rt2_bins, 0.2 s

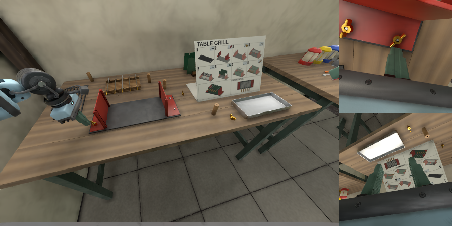R 439 -384 313, 47 1 -88, -1 100 1, 50. L 524 360 39, 4 -16 -99, -97 -26 0, 0. Base. Head 0 47. Camera 214 0 425, 69 0 -73, 0 -100 0

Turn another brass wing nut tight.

0 128 128 128 128 128 128 140 140 126 128 128 128 128 255 128 128 128 128 128
